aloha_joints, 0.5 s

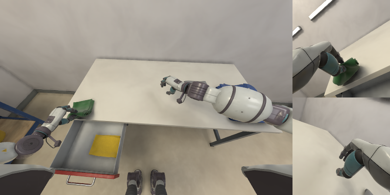R joints 59 63 -69 125 18 -37 52, 615 -142 942, 32 20 -93, 79 48 38, 41, tips 21 27 153, 30 89 154, 6 88 155. L joints 54 99 -97 127 -64 -45 141, 439 484 896, 55 -2 -84, -84 4 -55, 3, tips 26 -44 154, 30 -69 156, 5 -66 154. Torso joints 524. Base. Head 0 55. Camera 154 0 1488, 57 0 -82, 0 -100 0
[0.950, 1.732, -1.697, 2.217, -1.111, -0.781, 2.455, 0.03, 0.026, -0.044, 0.154, 0.030, -0.069, 0.156, 0.005, -0.066, 0.154, 1.037, 1.101, -1.197, 2.190, 0.320, -0.638, 0.915, 0.34, 0.021, 0.027, 0.153, 0.030, 0.089, 0.154, 0.006, 0.088, 0.155, 0.524, 0.000, 0.000, 0.000, 0.001, 0.959]

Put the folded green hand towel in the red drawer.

[0.942, 1.848, -1.649, 2.343, -0.979, -0.706, 2.357, 0.00, 0.027, -0.082, 0.137, 0.028, -0.039, 0.142, 0.006, -0.055, 0.148, 1.037, 1.101, -1.197, 2.191, 0.319, -0.638, 0.916, 0.34, 0.021, 0.028, 0.153, 0.030, 0.089, 0.154, 0.006, 0.089, 0.154, 0.525, 0.000, 0.000, 0.000, 0.001, 0.958]
